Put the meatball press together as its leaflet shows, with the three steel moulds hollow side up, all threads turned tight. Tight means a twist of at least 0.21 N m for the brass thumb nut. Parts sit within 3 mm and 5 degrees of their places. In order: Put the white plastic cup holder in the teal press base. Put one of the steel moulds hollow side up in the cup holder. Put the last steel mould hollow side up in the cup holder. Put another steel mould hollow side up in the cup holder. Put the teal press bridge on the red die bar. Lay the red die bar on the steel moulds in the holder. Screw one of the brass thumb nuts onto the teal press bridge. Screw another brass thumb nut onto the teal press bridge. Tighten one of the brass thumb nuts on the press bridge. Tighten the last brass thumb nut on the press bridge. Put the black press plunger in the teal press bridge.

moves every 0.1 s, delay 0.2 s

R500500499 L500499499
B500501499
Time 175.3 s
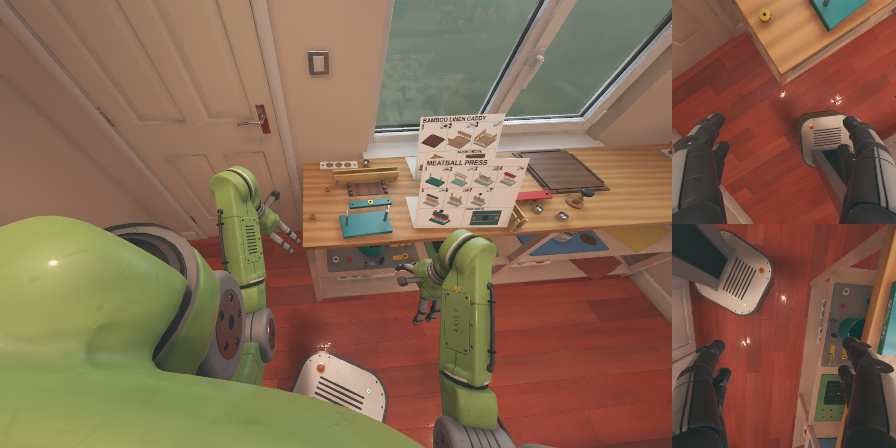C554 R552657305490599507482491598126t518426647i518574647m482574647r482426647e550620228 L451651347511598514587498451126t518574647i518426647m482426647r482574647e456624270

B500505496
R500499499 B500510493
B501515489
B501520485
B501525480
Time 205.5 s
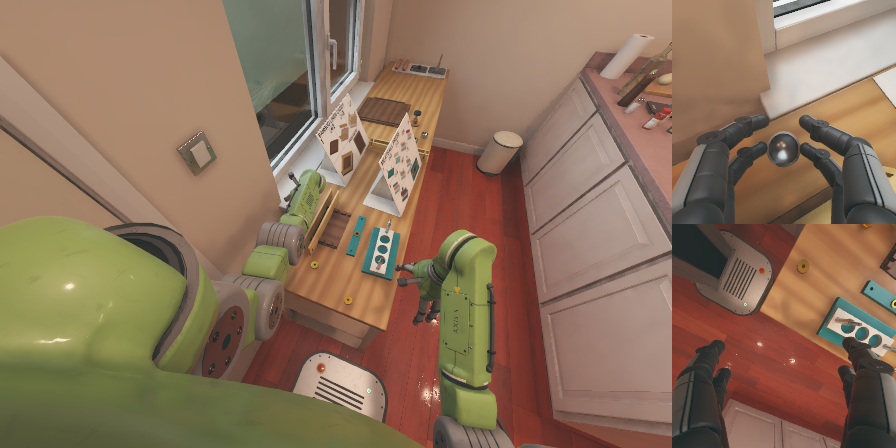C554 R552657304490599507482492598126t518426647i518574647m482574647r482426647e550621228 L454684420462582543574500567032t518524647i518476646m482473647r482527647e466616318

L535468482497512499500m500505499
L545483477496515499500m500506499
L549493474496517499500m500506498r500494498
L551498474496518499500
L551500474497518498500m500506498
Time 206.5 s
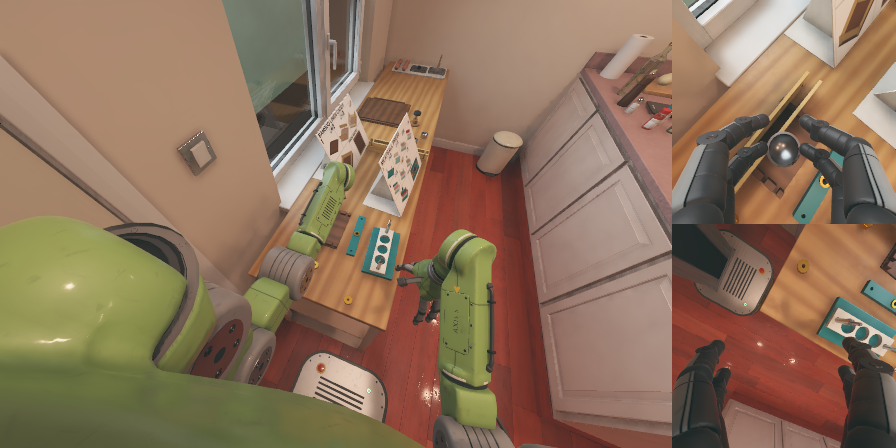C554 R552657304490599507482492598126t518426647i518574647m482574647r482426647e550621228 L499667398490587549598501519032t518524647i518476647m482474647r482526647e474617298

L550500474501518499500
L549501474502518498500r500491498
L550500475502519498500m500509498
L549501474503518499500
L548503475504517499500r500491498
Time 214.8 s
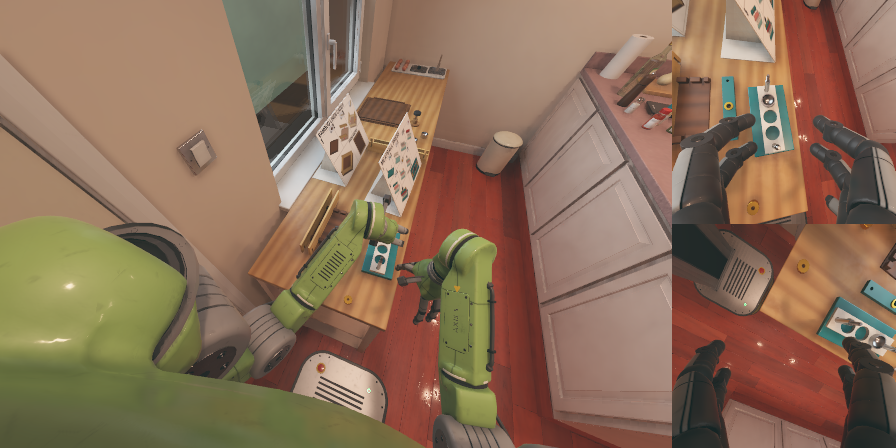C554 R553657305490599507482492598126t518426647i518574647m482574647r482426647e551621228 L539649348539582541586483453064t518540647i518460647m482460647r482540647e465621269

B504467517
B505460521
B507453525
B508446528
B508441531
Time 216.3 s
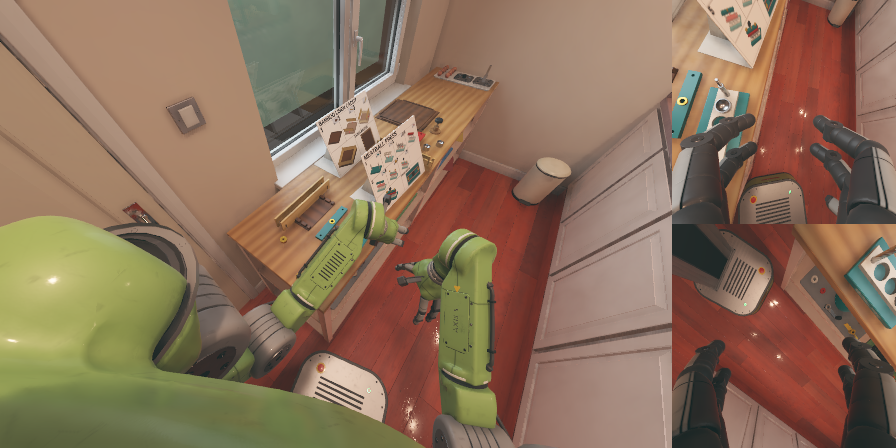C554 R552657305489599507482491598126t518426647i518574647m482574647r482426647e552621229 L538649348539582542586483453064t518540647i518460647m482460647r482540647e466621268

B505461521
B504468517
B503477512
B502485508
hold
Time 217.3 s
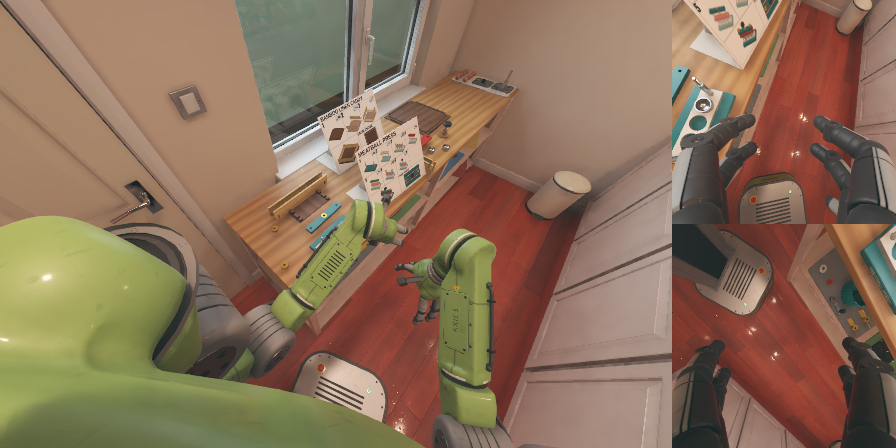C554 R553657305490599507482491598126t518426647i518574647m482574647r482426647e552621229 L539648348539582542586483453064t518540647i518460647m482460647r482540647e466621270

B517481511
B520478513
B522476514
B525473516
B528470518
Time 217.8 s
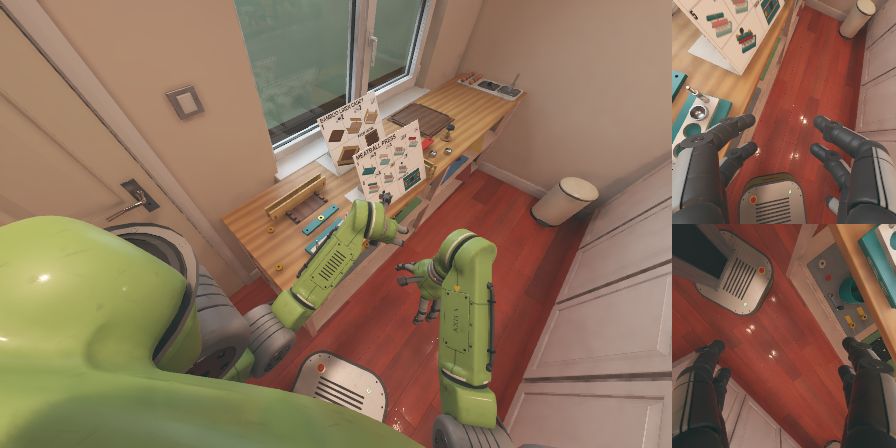C554 R553657305490599507482491598126t518426647i518574647m482574647r482426647e550621229 L539649348539582542586483453064t518540647i518460647m482460647r482540647e464621269

B531467520
B534464522
B537461523
B539459525
B541457526
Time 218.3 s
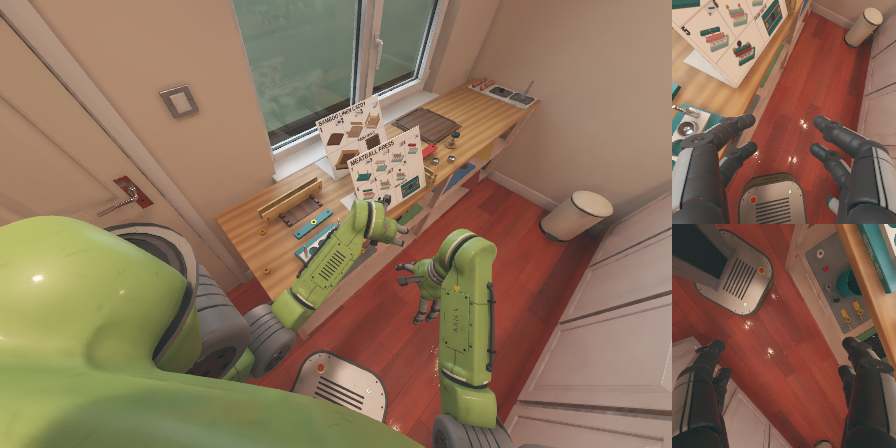C554 R553657305490599507482491598126t518426647i518574647m482574647r482426647e550621229 L539648348539582542586483453064t518540647i518460647m482460647r482540647e464621269

B543454528
B545452529
B547451530
B549450530
B550448531
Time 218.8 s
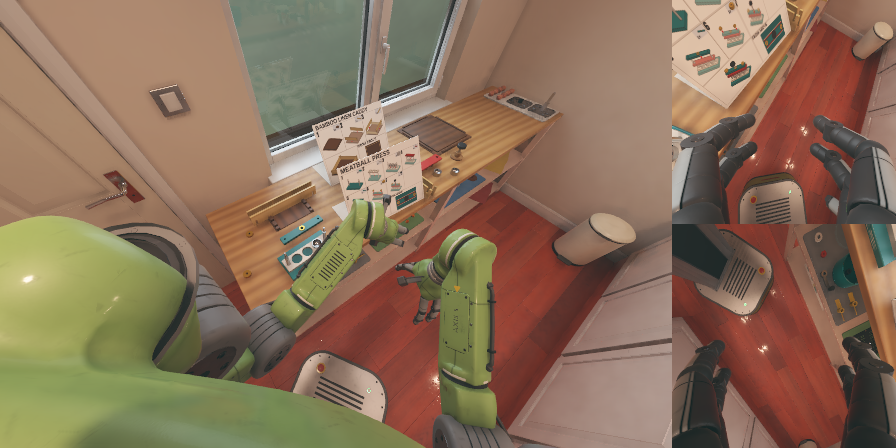C554 R553657305490599507482491598126t518426647i518574647m482574647r482426647e550621229 L539648349539582542586483453064t518540647i518460647m482460647r482540647e464621269

B552446533
B552445534
B553444534
B554444534
B555443534
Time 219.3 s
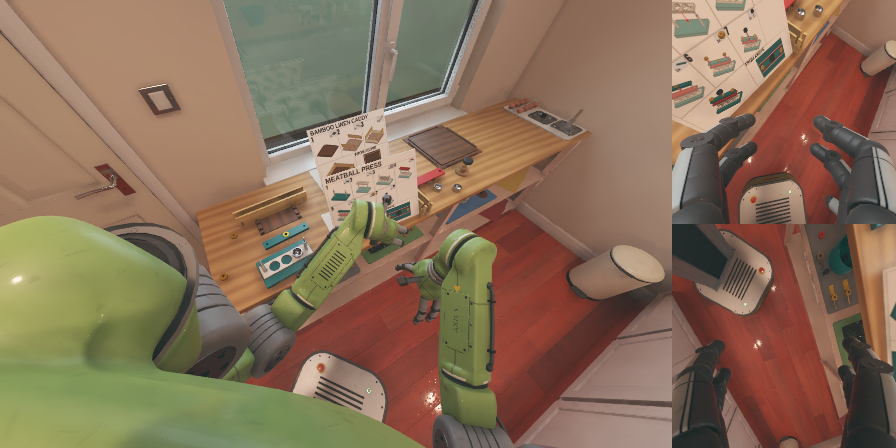C554 R553657305490599507482491598126t518426647i518574647m482574647r482426647e553621231 L539649348539582541586483453064t518540647i518460647m482460647r482540647e467621270

B555443535
B555443535
B555443535
B555443535
B555443534
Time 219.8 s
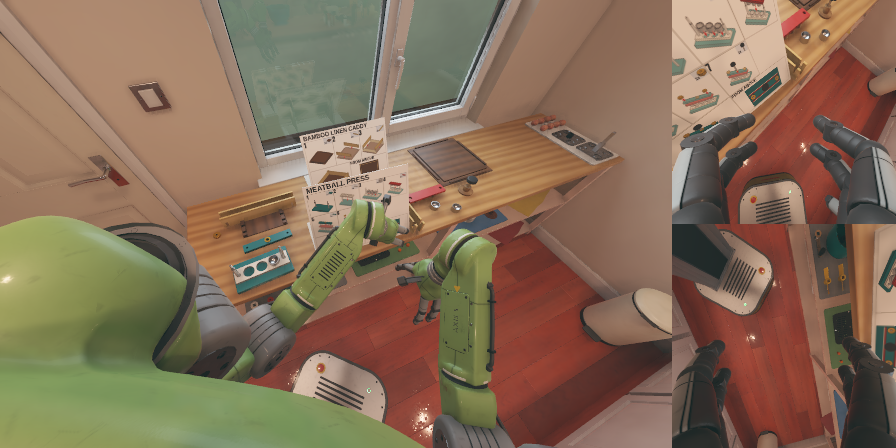C554 R552657305490599507482491598126t518426647i518574647m482574647r482426647e549621229 L538649348539582541586483453064t518540647i518460647m482460647r482540647e464621269

B554444534
B553445534
B552446533
B551447532
B549448531
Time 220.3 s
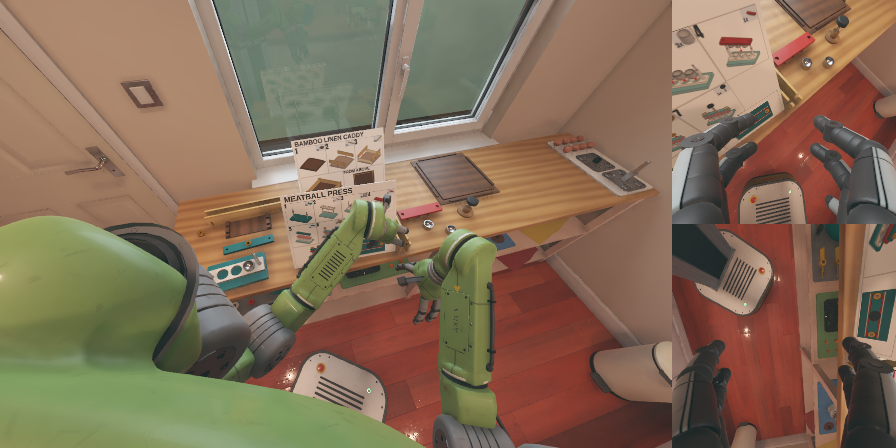C554 R552657305489599507482491598126t518426647i518574647m482574647r482426647e553621231 L538649348539582541586483453064t518540647i518460647m482460647r482540647e467621270

B548449531
B546452529
B545454528
B543455527
B540457526
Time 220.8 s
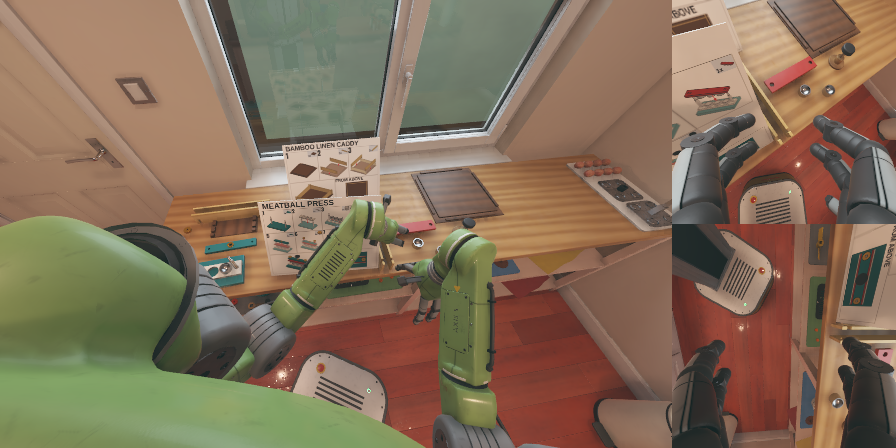C554 R552657305489599507482491598126t518426647i518574647m482574647r482426647e552621231 L538649348539582542586483453064t518540647i518460647m482460647r482540647e466621270

B538460524
B535463522
B532465521
B530468520
B528470518
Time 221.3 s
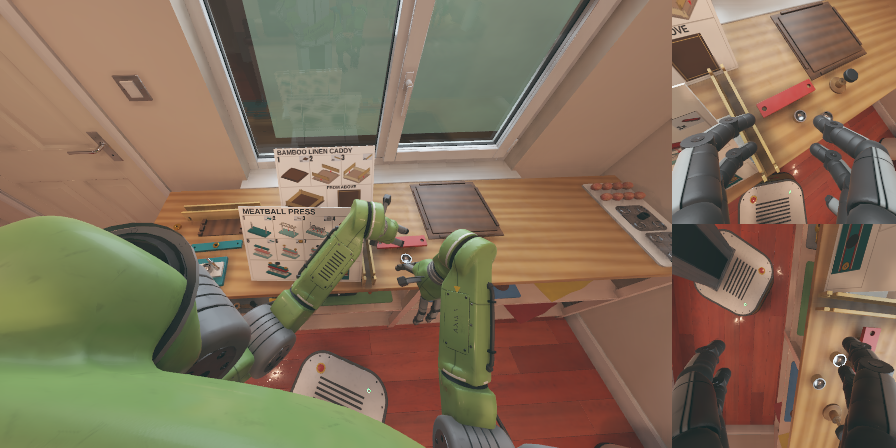C554 R552657304489599507482491598126t518426647i518574647m482574647r482426647e551621229 L538649348539582541586483453064t518540647i518460647m482460647r482540647e465621269

B525473516
B521477514
B519480512
B516483510
B512486508
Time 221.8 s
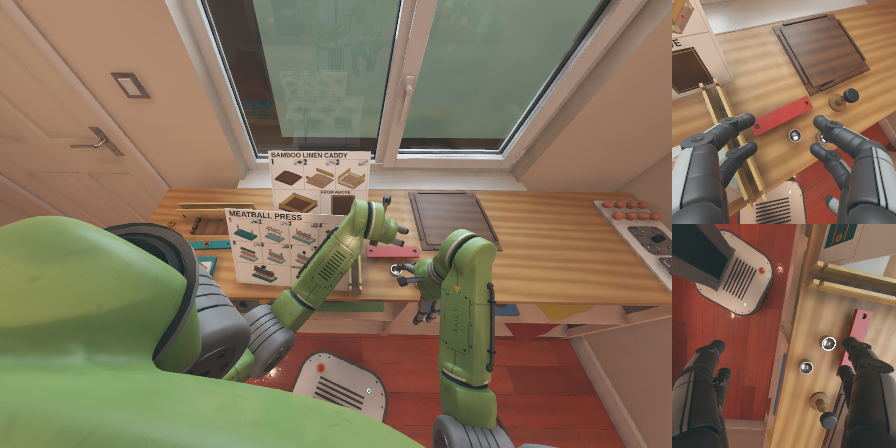C554 R552657304489599507482491598126t518426647i518574647m482574647r482426647e550621229 L538649348539582541586483453064t518540647i518460647m482460647r482540647e464621269

B509490506
B506494504
B503497502
hold
hold
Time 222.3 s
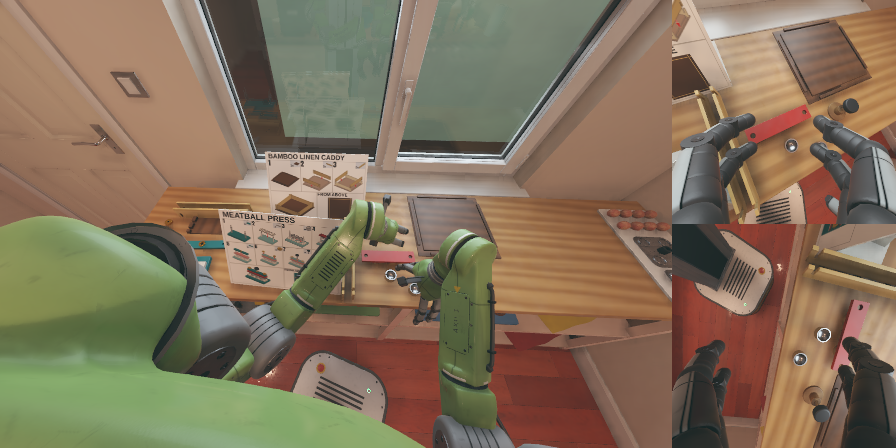C554 R552657304489599507482491598126t518426647i518574647m482574647r482426647e549621228 L538649348539582541586483453064t518540647i518460647m482460647r482540647e463621269

hold
hold
hold
R502503501502489498500t500504500i500496500m500496500r500504500
R504505503504477495500t500509500i500491500m500491500r500509500
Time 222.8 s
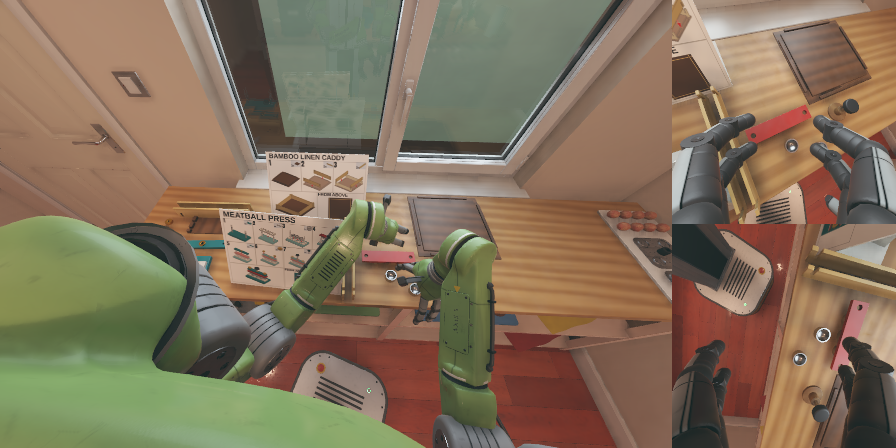C554 R553657305490599507482491598126t518426647i518574647m482574647r482426647e550621229 L539649348539582541586483453064t518540647i518460647m482460647r482540647e464621269

R504507504505471493500t500512500i500489500m500489500r500511500
R504507504506469492500t500510500i500489500m500489500r500511500
R504508504505469492500t500507500i500489500m500489500r500511500
R505507505504469492500t500505500i500489500m500489500r500511500
R505507505504469492500t500505500i500489500m500489500r500511500
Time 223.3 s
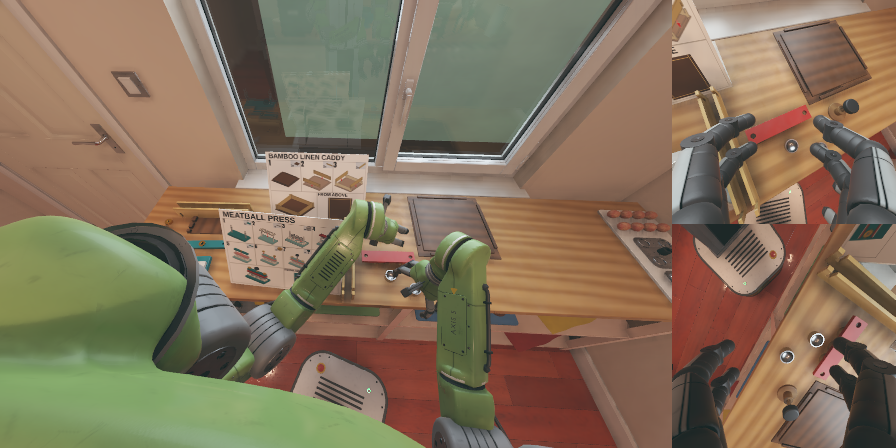C554 R555660307496599511442489580104t518440647i518560647m482560647r482440647e549622227 L539649348539582541586483453064t518540647i518460647m482460647r482540647e464621269

R505507505504469491500t500506500i500489500m500489500r500511500
R505508504503469490500t500507500i500489500m500489500r500511500
R505507504502469490500t500508500i500496500m500496500r500504500
R505507504502469490500t500509500i500496500m500496500r500504500
R505507504502469490500t500509500i500496500m500496500r500504500
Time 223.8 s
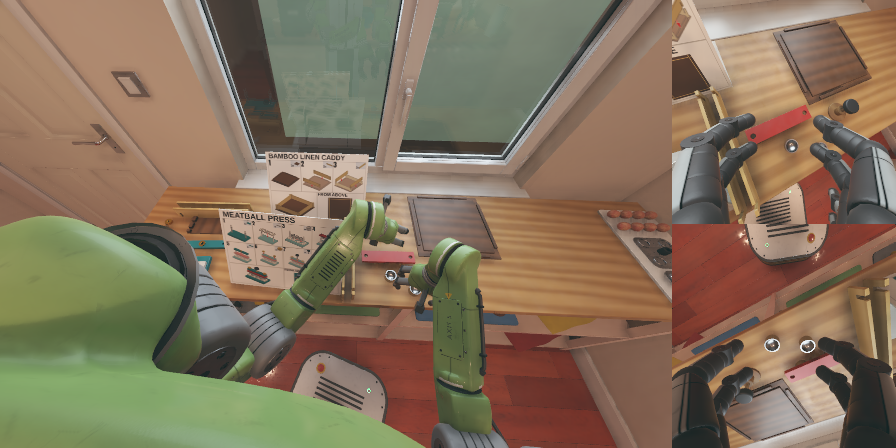C554 R558664310504599516407498536077t518450647i518543647m482543647r482457647e549623226 L538649348539582541586483453064t518540647i518460647m482460647r482540647e464621269

R505508504501469489500t500500499i500495499m500495499r500505499
R505508505500470489500t500509499i500480497m500480497r500520497
R505508505500470488500t500503500i500499500m500499500r500501500
R505507505500470488500t500512499i500490499m500490499r500510499
R505507504499470488500t500499500i500509501m500509501r500491501
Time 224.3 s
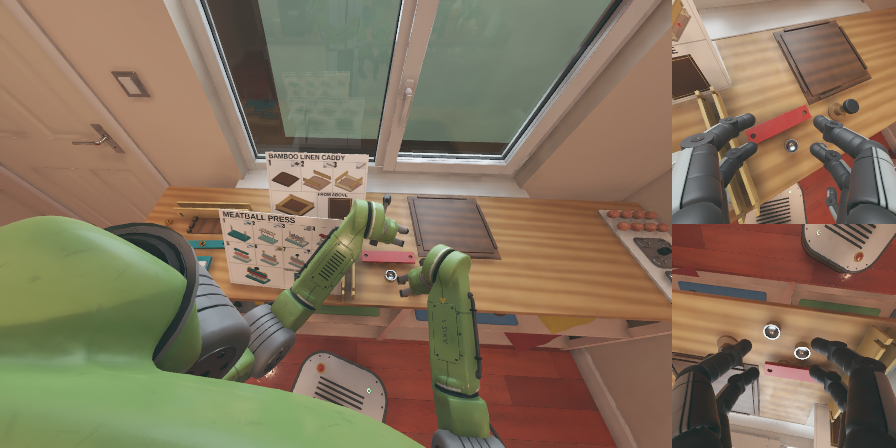C554 R561668313511597522403516482054t518461646i518531646m482531646r482469646e549624224 L538649348539582541586483453064t518540647i518460647m482460647r482540647e464621269

R505507504499470488500
R505507504498470487500
R505508504498471487500
R505508505497471486500
R504508505496471486500
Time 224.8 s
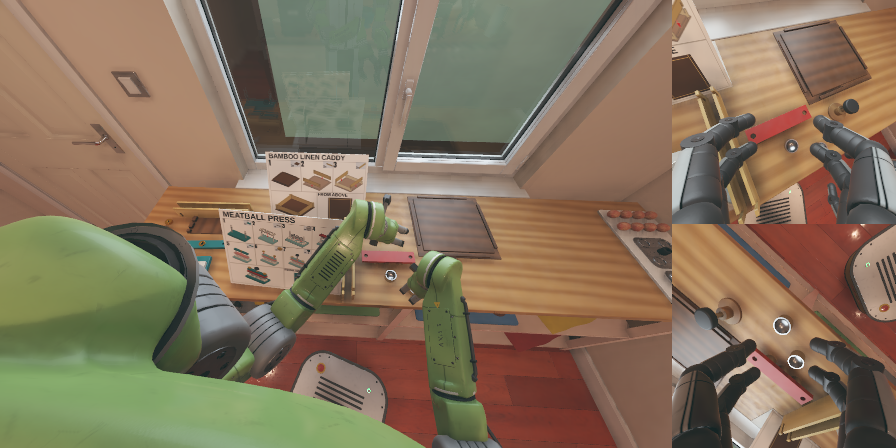C554 R564672316519594527432533435061t518461646i518538647m482538647r482462647e549624223 L538649348539582541586483453064t518540647i518460647m482460647r482540647e464621269

R504507505496471486500
R505507504496471486500
R505507504495471485500
R505508504495472485500
R505508504494472485500
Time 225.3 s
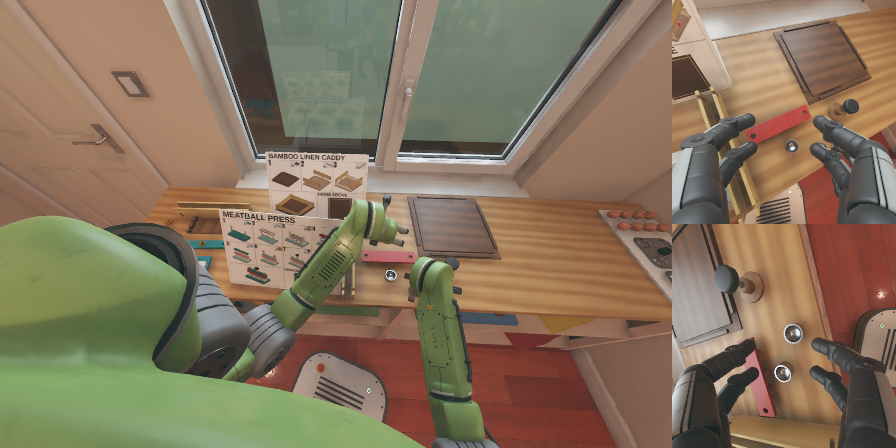C554 R567676319527591533483538409061t518461646i518539647m482539647r482461647e549625222 L538649348539582541586483453064t518540647i518460647m482460647r482540647e464621269

R505507504494472484500
R505507505494473484500e500497499 Le500501500
R505508505493473484500
R505508505492473483500
R505507504492475483500
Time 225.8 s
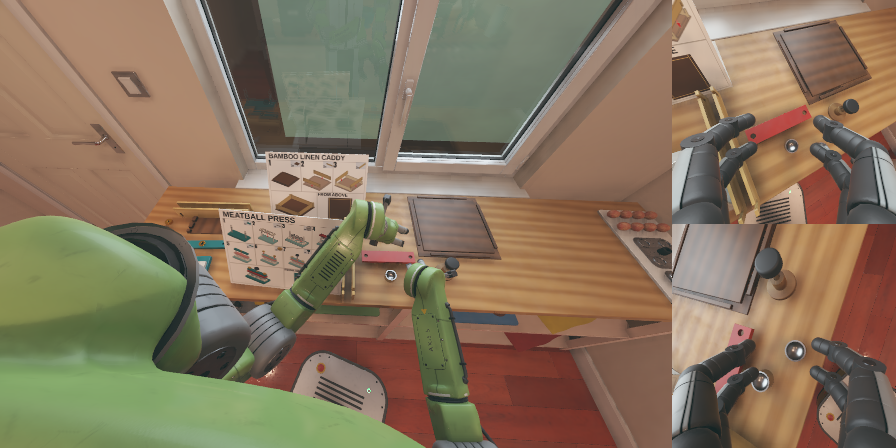C554 R570681322534586537539524411061t518461646i518539647m482539647r482461647e549625222 L538649348539582541586483453064t518540647i518460647m482460647r482540647e464622269

R504505503494479487500
R502504502496485490500
R501502500498492494500
R500500500499497498500
hold
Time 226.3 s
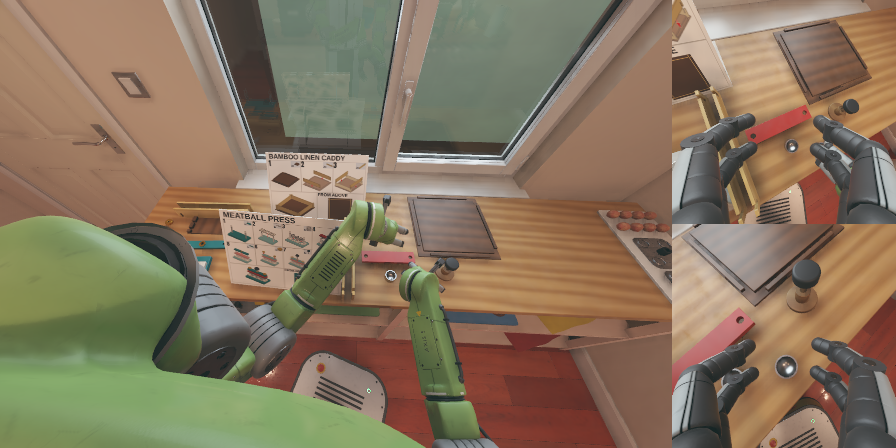C554 R572684324540582541572501430061t518461646i518539647m482539647r482461647e549625222 L538649348539582541586483453064t518540647i518460647m482460647r482540647e464622269

hold
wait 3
R499499498
hold
hold
hold
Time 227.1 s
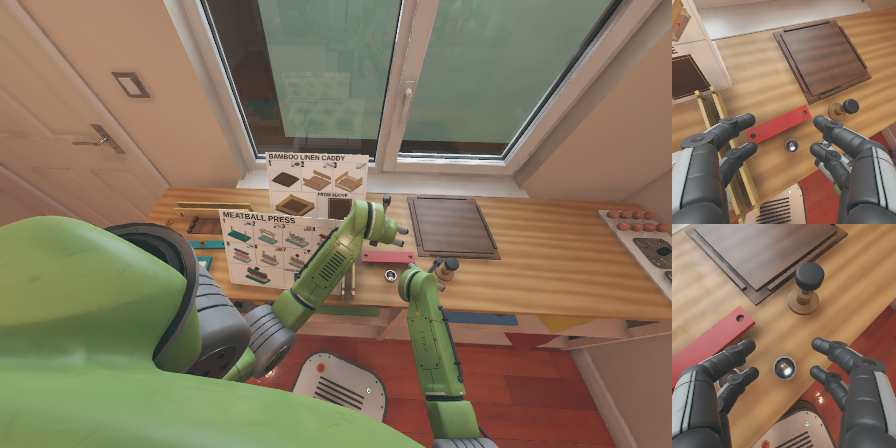C554 R572684324539582541572500431061t518461646i518539647m482539647r482461647e549625222 L538649348539582541586483453064t518540647i518460647m482460647r482540647e464622269

R501508500t500501500i500499500m500499500r500501500
R502517501t500508499i500488498m500488498r500512498
R503523502t500502500i500498500m500498500r500502500
R502525502t500506499i500491499m500491499r500509499
R501524501t500499501i500503501m500503501r500497501
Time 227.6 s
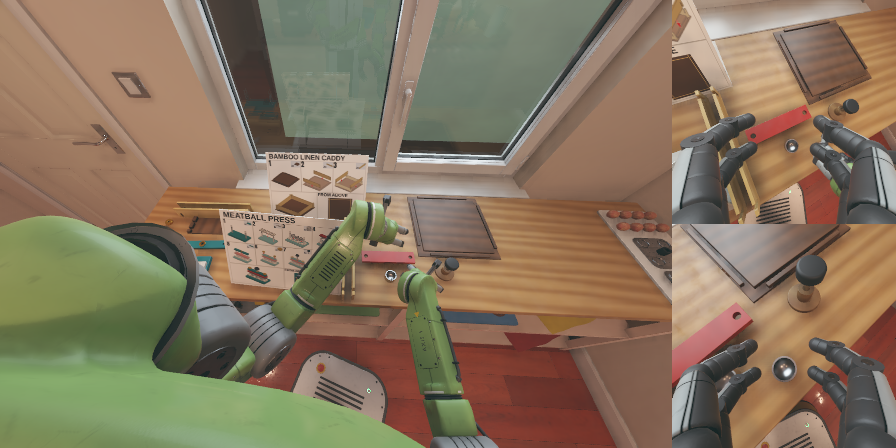C554 R573690325539582541572500431050t518466646i518532646m482532646r482468646e549627223 L539649348539582541586483453064t518540647i518460647m482460647r482540647e464622269

R500520500
R500514500
R500510499
R500505499
hold
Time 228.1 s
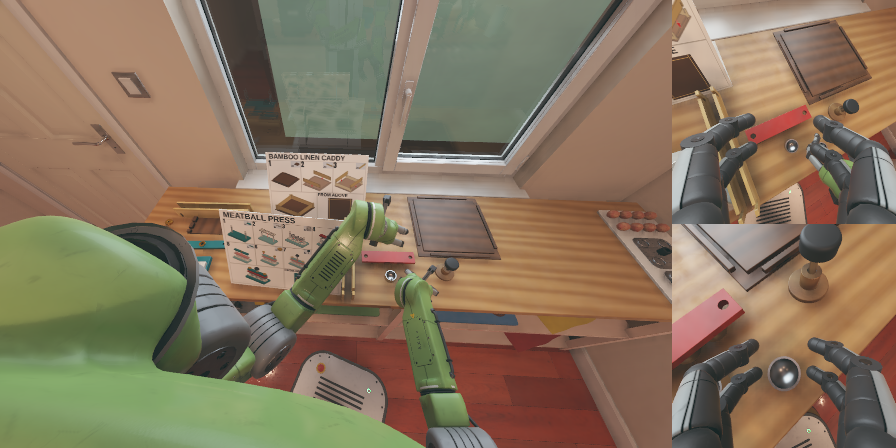C554 R574700326540582541572500431054t518465647i518535647m482535647r482465647e549630225 L538649348539582541586483453064t518540647i518460647m482460647r482540647e464622269

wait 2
Rt500506500i500494500m500494500r500506500 Lt500499500i500501500m500501500r500499500
Rt500511500i500489500m500489500r500511500
Rt500505499i500492499m500492499r500508499
Rt500502500i500499500m500499500r500501500
Rt500501500i500499500m500499500r500501500
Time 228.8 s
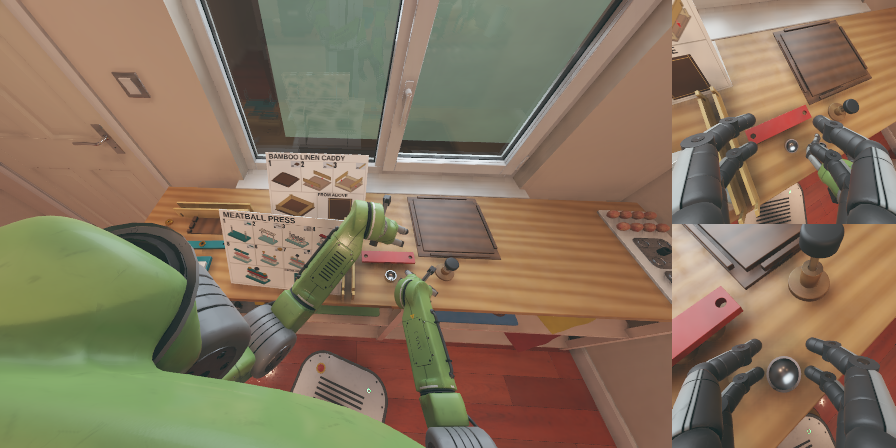C554 R574701326539582541572500431040t518473647i518528647m482528647r482472647e549630225 L538649348539582541586483453063t518539647i518460647m482461647r482539647e464622269

Rt500509498i500489497m500488497r500512497
Rt500516495i500478493m500478493r500522493
Rt500518494i500475491m500473490r500527490
Rt500494502i500508503m500499500r500501500
Ri500516506m500499501r500501501
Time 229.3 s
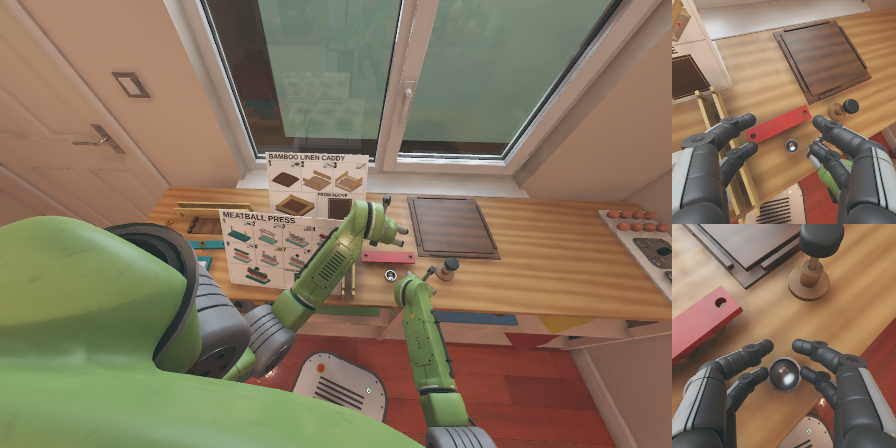C554 R574701326539582541572500431004t518488642i518508641m482525646r482475646e549630225 L538649348539582541586483453062t518539647i518461647m482461647r482539647e464622269

hold
Rm500497500r500503500
Rr500504499
Rm500496499
Rr500505499
Rm500495499e500509496
Rr500505499
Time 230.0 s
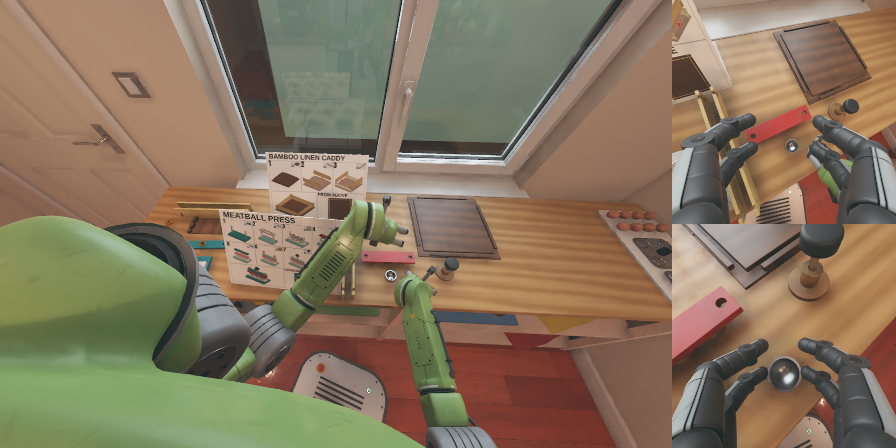C554 R574700326539582541572500431032t518476646i518524647m482527647r482473647e549630225 L539649348539582541586483453062t518539647i518461647m482461647r482539647e464622269

Rm500494499r500506499e500520494
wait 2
Rr500507498
R500494499m500493498
R502483499
R512473497501501500500r500508498
R526468494500503500500m500492498
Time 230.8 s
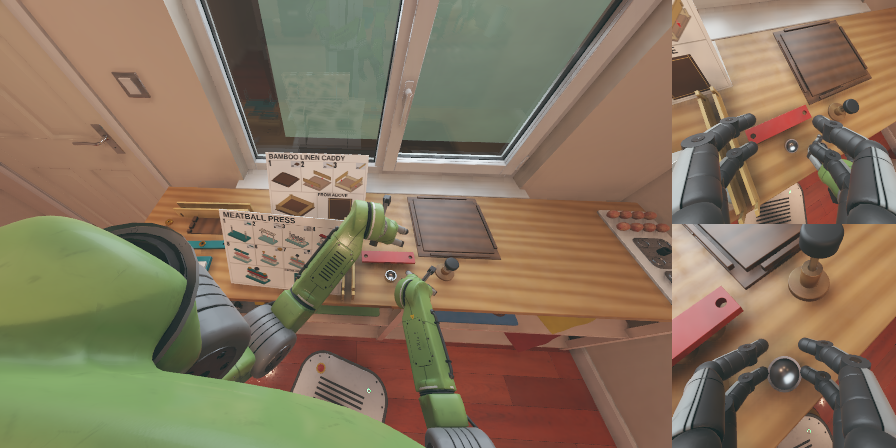C554 R574699325539582541572500431032t518476646i518524647m482526647r482474647e549631224 L538649348539582541586483453062t518539647i518461647m482461647r482539647e464622269

R538466492500505500500 L501504497500499501500
R543465491500506500500r500509498 L504512495501497502500
R545465491500507499500m500491498 L508522493502495503500
R545465491500507499500 L512532490502493504500
R544465491500506499500r500510498 L514539487502492505500
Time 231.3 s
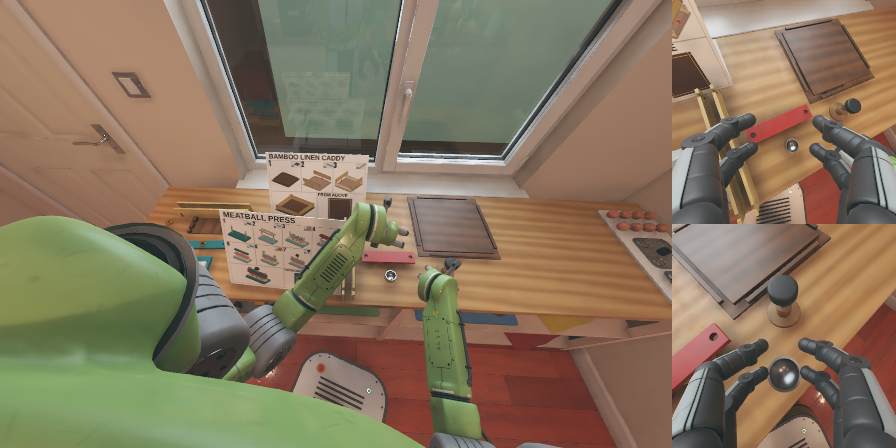C554 R590683322541582539568501426032t518476646i518524647m482526647r482474647e548626223 L540652347536583543588485455062t518539647i518461647m482461647r482539647e464623269

R542467491499506499500 L515542486503491505500
R538471492499506499500m500490497 L514541487503491505500
R531475493500505499500r500510497 L513537488503492504500
R523481495500503500500 L511531490503493503500
R516486496500502500500r500511497 L508525491503494502500
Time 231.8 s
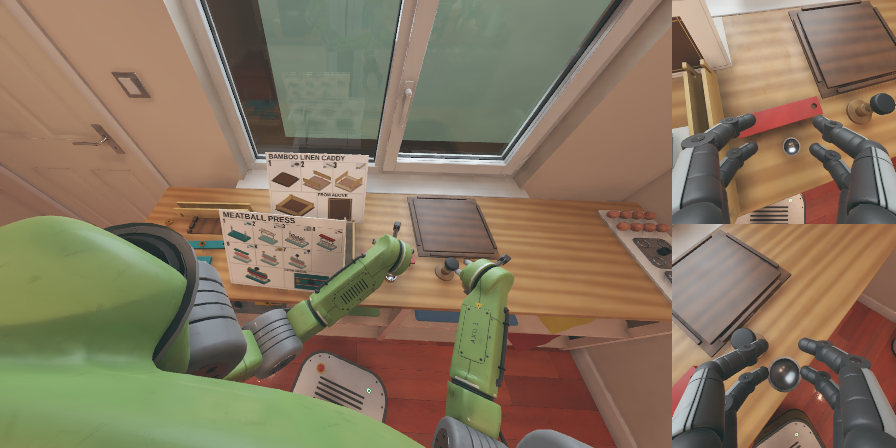C554 R612667318546582534560500420032t518476646i518524647m482526647r482474647e550622228 L546673342521583551595495468062t518539647i518461647m482461647r482539647e469628269

R509492497500502499500m500489497 L506519493502496502500
R503495498r500511497 L504514495501497501500
Re504533508 L502508497
Re504533508 L500502498501499500500
R499499500m500488497r500512496
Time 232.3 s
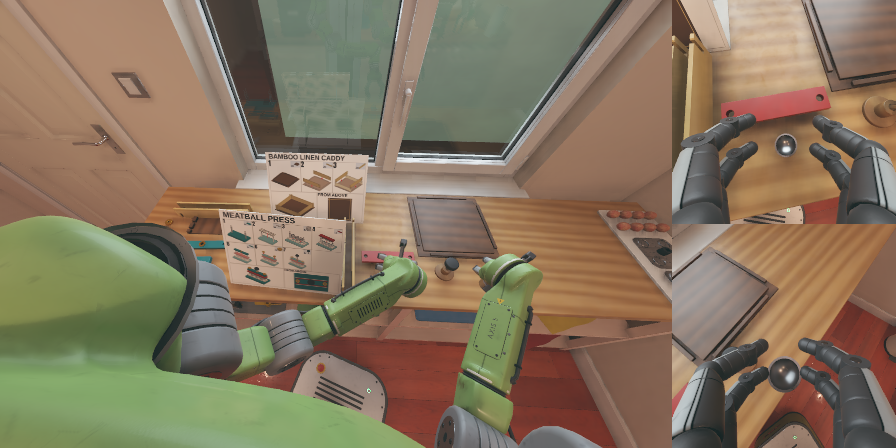C554 R618662317547582533557500418032t518476646i518524647m482526647r482474647e551621229 L550684339514582555597500477062t518539647i518461647m482461647r482539647e473631270

hold
hold
Rm500487497r500512497
hold
Rr500513497 L500504500
L500513501t500494499i500508499m500508499r500492499
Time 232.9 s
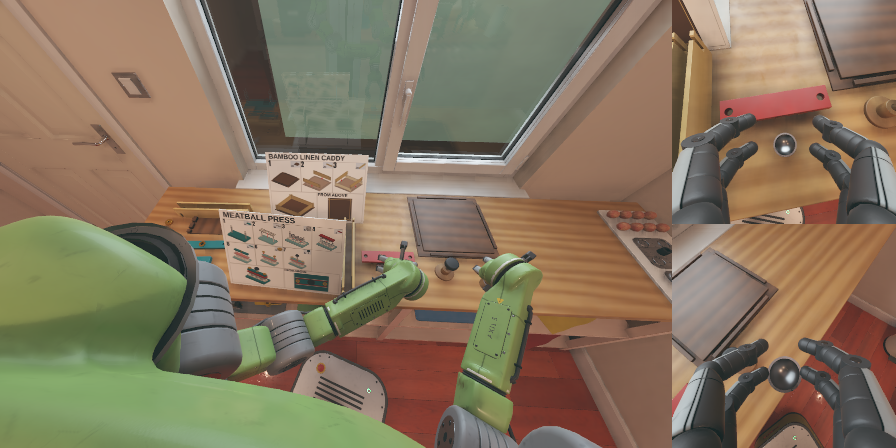C554 R618662317547582533557500418032t518476646i518524647m482526647r482474647e551622229 L550684338513582556597500477062t518539647i518461647m482461647r482539647e473631270

Rm500486497 L501521502499501500500t500498500i500502500m500502500r500498500
L501524502t500496500i500505500m500505500r500495500
Rr500514496 L501525501t500499500i500500501m500499500r500500501
Rm500486496 L500522501r500499500
L499518500i500499500m500499500r500501500
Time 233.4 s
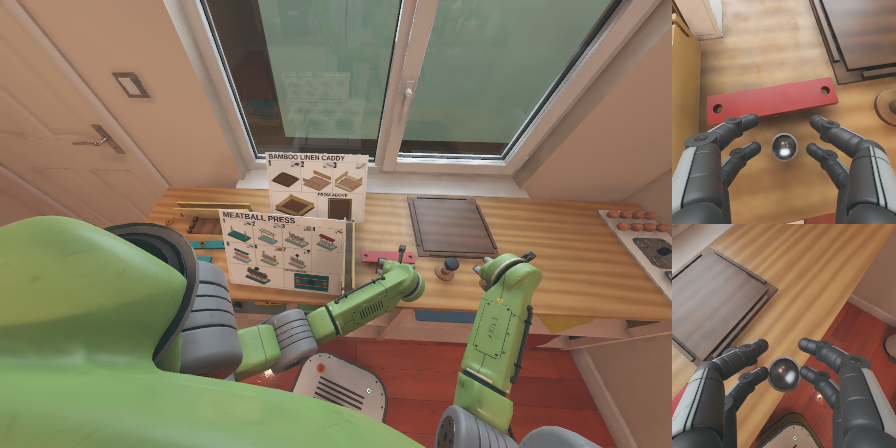C554 R618662317547582533557500418032t518476646i518524647m482525647r482474647e551621229 L551695339513582555597500476053t518535646i518466647m482466647r482534647e474633271

Rr500515496 L499513499t500501500
L499508499
Rm500485495
hold
hold
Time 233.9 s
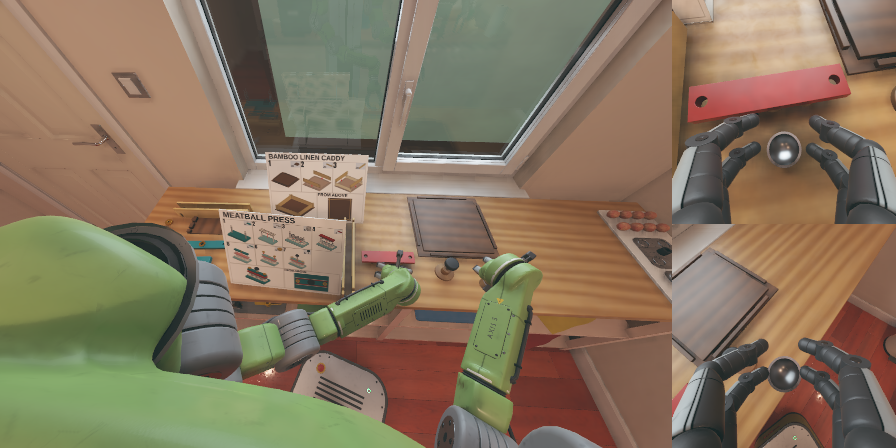C554 R618662317547582533557500418032t518476646i518524647m482525647r482474647e551622229 L551701340514582555597500476054t518535646i518465647m482465647r482535647e475634271

Rr500516495
hold
Re502508503
Rm500485495r500517495
hold
hold
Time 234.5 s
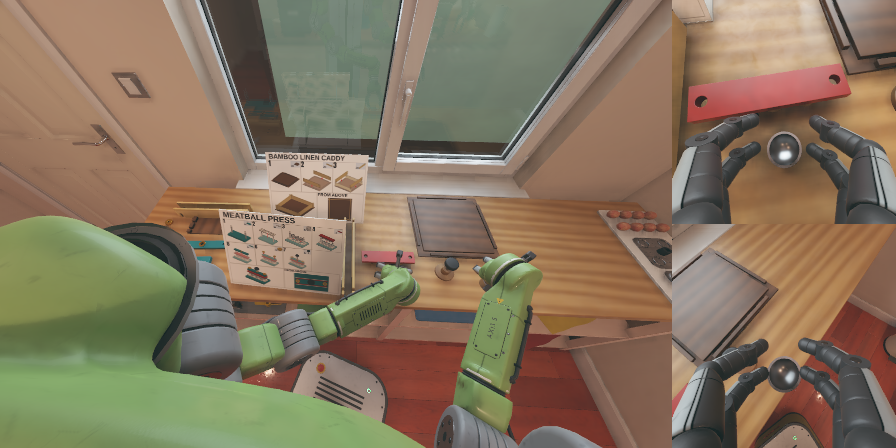C554 R618662317547582533557500418032t518476646i518524647m482525647r482474647e551623229 L551701340514582555597500476054t518535646i518465647m482465647r482535647e475634271

Re504528507
Rm500484495
R503499501r500518494 Lt500496500i500505500m500504500r500495500
R512499507 Lt500490500i500510500m500510500r500490500
R522499514500501500500 Lt500497500i500505499m500505499r500495499
R532499520500502500500 Li500501500m500501500r500499500
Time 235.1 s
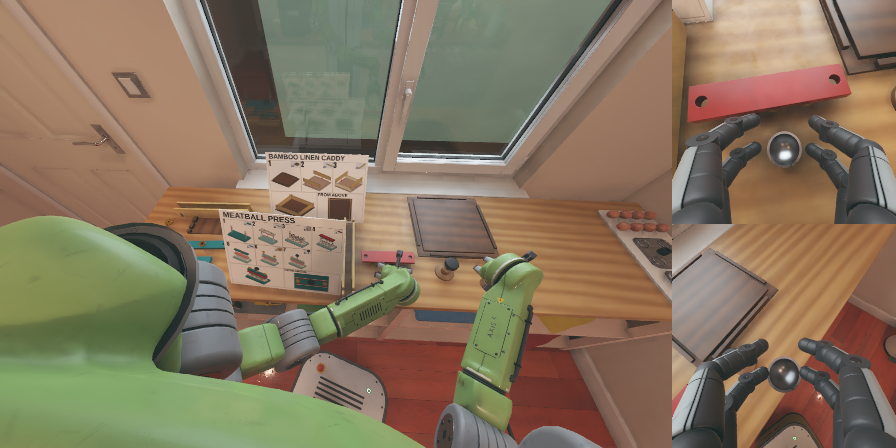C554 R620662318547582533557500418032t518476646i518524647m482525647r482475647e552623232 L551701340514582555597500476046t518531646i518469647m482468647r482531647e475634271

R535498522500502500500r500518494 Lt500497500i500504500m500504500r500496500
R532498520500501500500 Lt500494499i500507499m500507499r500493499
R525498515500501500500m500483494 Lt500499500i500501500m500501500r500499500
R517498509r500519494 Lt500498500i500501500
R510497506 L499495499t500494499i500509498m500511498r500489497
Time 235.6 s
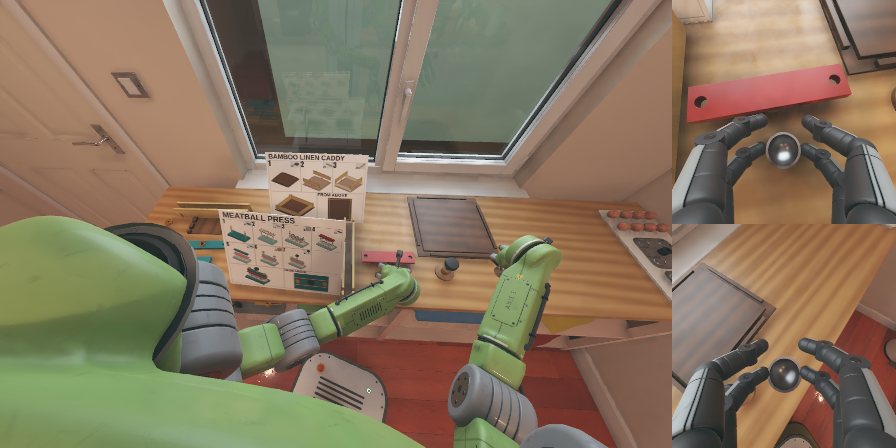C554 R637662329548582531555500416032t518476646i518524647m482525647r482475647e562621245 L551701339514582555597500476036t518527646i518475646m482472646r482527647e474634270

L499484499t500486496i500520494m500521494r500479493
Rm500482495e505527507 L498470502500499500500t500484494i500525490m500528490r500472490
L495457506500498500500t500505502i500492502m500502500r500498500
L493448510500497500500m500502500r500499501
L493443511500497500500m500503500
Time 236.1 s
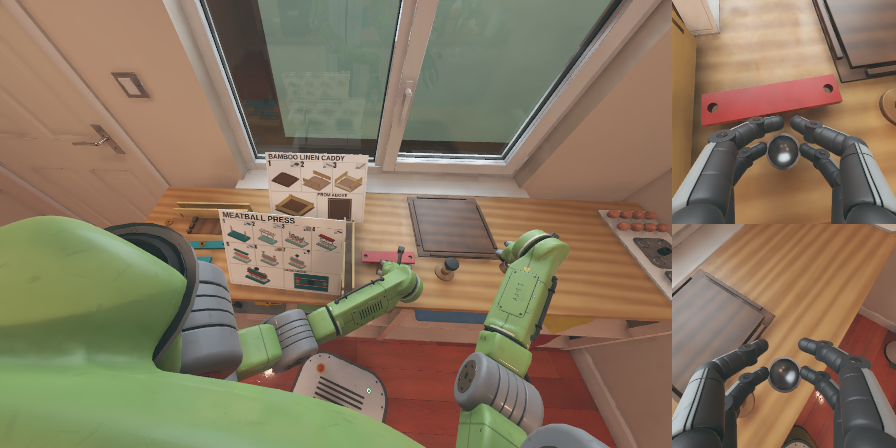C554 R639661330548582531555500416032t518476646i518524647m482526646r482475647e564620248 L550690341513582555597500477004t518514643i518493640m482474646r482526646e474632270

L493442512500497500500i500493502r500497500
Rm500481494 L491443514500496501500m500505500r500496499
Rr500520494 L488444518500496501500r500495499
L484450526500496501500m500505499r500494499
Rm500480494 L480458533500496500500m500506499
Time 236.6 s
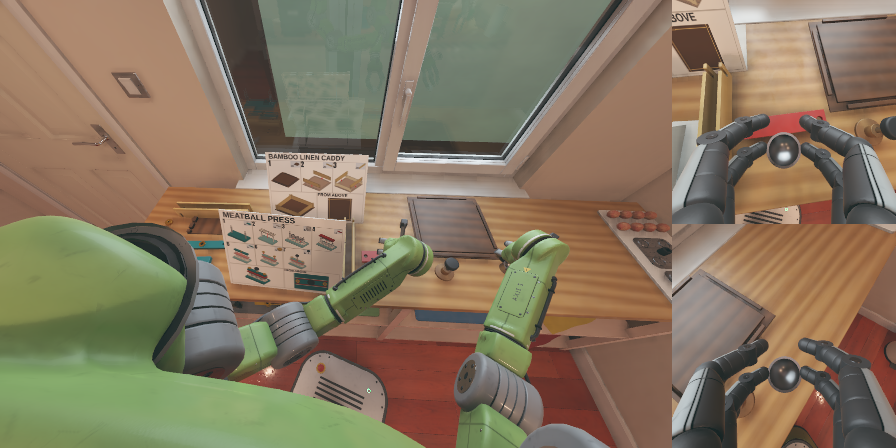C554 R639662330548582531555500416032t518476646i518524647m482526646r482475647e564621248 L546662348510582556598500483032t518524647i518476646m482473648r482527647e475624273

L476469539500496500500m500506498r500493498
L476479539500496500500m500507498
L478489535501497501500r500493498
L482495528501498500500r500492498
Rm500479494 L487498520501498500500m500508498
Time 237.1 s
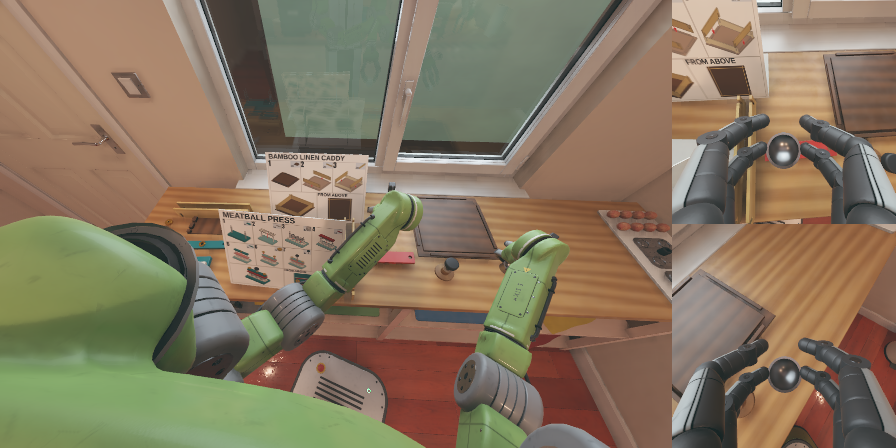C554 R639662330548582531555500416032t518476646i518524647m482526646r482475647e564621248 L536648366507583556599500489032t518524647i518476646m482473647r482527647e477619281

L491499511
L495499504m500509498r500491498
Rr500521493
Lm500509497r500490498
Lm500510497
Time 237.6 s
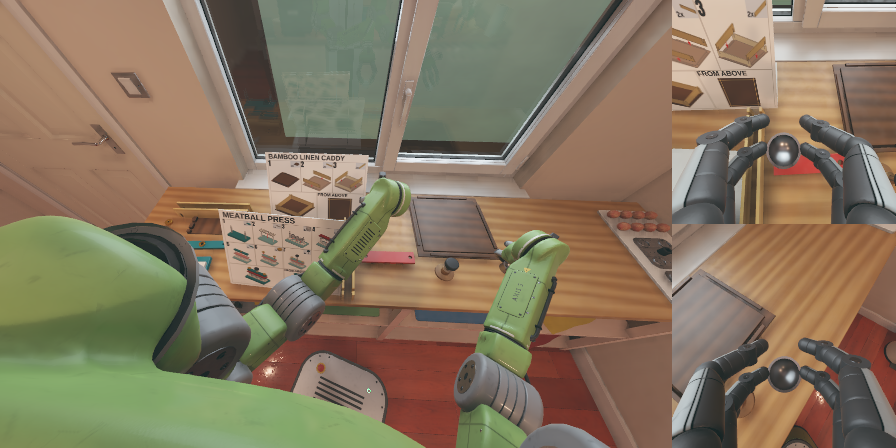C554 R639661330548582531555500416032t518476646i518524647m482525647r482475647e564621248 L532647372506582557600500490032t518524647i518476646m482474647r482527647e477618283

hold
Rm500479493 Lr500489497
Rm500478493 Lm500510497
Rr500522493 Lm500511497r500488497 B500501501
B500503502
Lr500488497 B500505503
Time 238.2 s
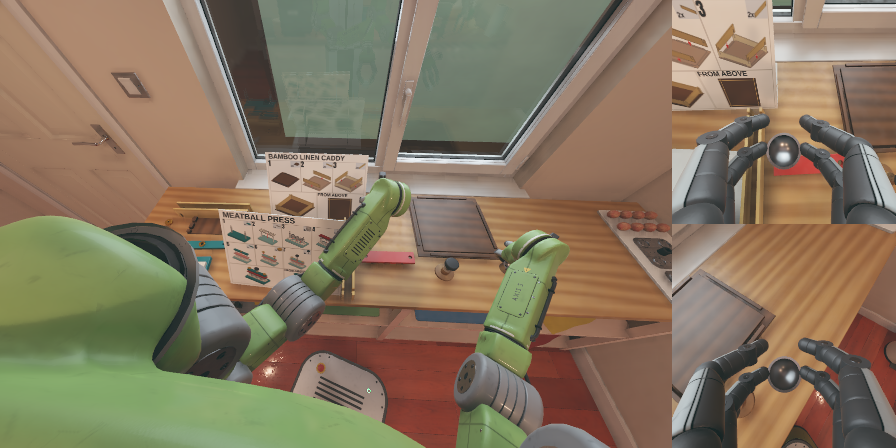C554 R639662330548582531555500416032t518476646i518524647m482525647r482475647e564621248 L532647372506582557600500490032t518524647i518476646m482474647r482526647e477619283

L498499500r500487497 B500506503
Lm500512497 B500507504
B500509505
Lr500487496 B500510506
Lm500513497r500486496 B500510507
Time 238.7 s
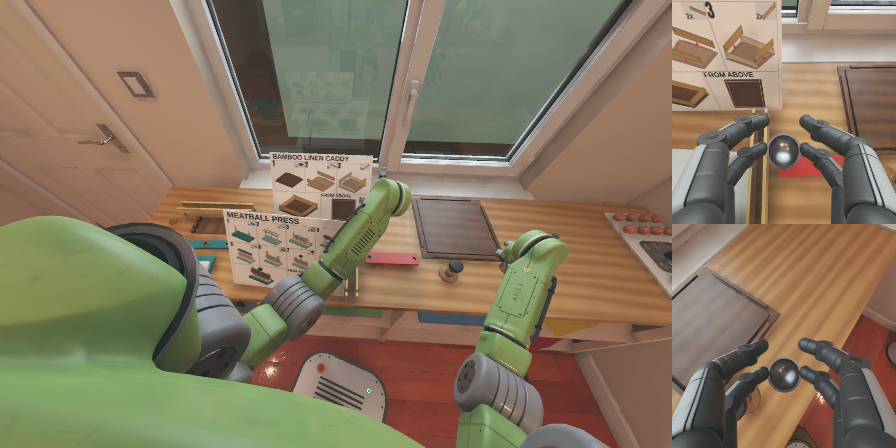C554 R639662330548582531555500416032t518476646i518524647m482525647r482475647e564621248 L532647372506582557600500490032t518524647i518476646m482474647r482526647e477618283

Rr500523492 B500511507
Rm500477492 Lr500486496 B500511507
R499499499 Lm500514496 B500511506
B500510506
Lm500515496r500485496 B500509505
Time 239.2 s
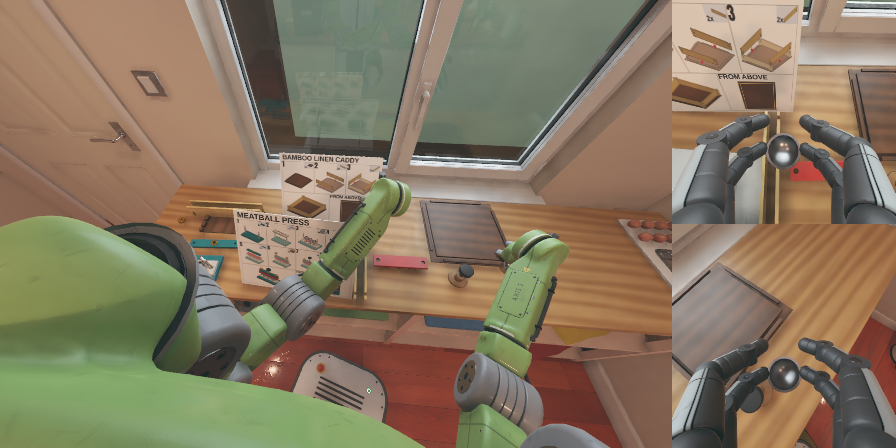C554 R639661330548582531555500416032t518476646i518524647m482525647r482475647e565621247 L532647372506582557600500490032t518524647i518476646m482474647r482526647e478618283

B500508505
B500507504
Lm500516496 B500506503
Rr500524492 Lr500484496 B500504502
Rm500476492
